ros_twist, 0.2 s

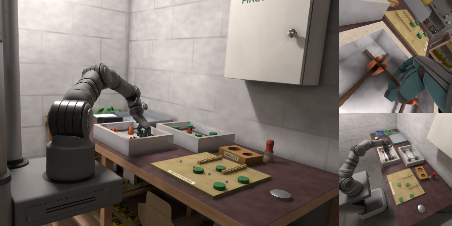R 485 270 857, 0 12 -99, 2 -99 -12, 9, tips 15 23 91, 15 53 91, 6 37 57. Camera -231 -779 1199, 63 76 -17, 78 -63 6

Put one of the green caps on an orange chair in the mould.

twist: {linear: {x: 0.000, y: 0.001, z: 0.005}, angular: {x: 0.00, y: 0.00, z: 0.00}}
gripper: {position: 0.010}
thumb: {thumb_x: 0.000, thumb_y: 0.000, thumb_z: 0.000}
index: {index_x: 0.000, index_y: 0.000, index_z: 0.000}
middle: {middle_x: 0.000, middle_y: -0.004, middle_z: 0.013}
